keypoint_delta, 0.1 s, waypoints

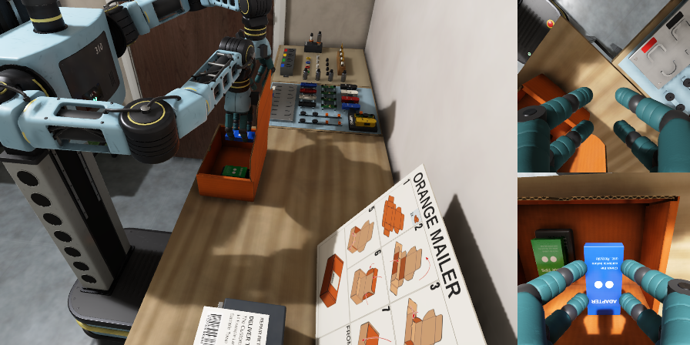R -52 527 770, 0 100 0, 17 0 98, 30, tips 19 -23 131, 19 24 131, -19 23 131, -19 -23 131. L -10 463 939, 0 100 0, 82 0 57, 20, tips 18 18 131, 19 -18 131, -19 -18 131, -19 18 131. Base. Camera 634, 0 66 75, 100 0 0

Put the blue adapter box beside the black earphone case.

R500537501503499514498499485t500509497i500486496m500486496r500514496 L501500501495501498502501502t500500500i500500499m500500500r500500500 B500500500
